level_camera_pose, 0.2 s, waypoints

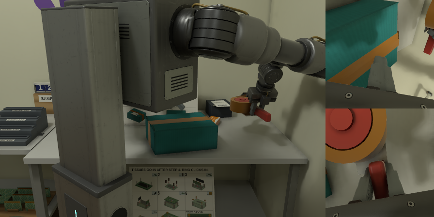R 395 384 1175, -6 91 40, 99 0 15, 22. L 79 364 1196, 69 70 -19, 68 -72 -18, 0. Base. Camera 517, 0 30 96, 100 1 0
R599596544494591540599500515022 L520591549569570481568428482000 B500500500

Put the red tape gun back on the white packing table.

R598600544494591540599500515000 L520591549569570481568429482000 B500500501
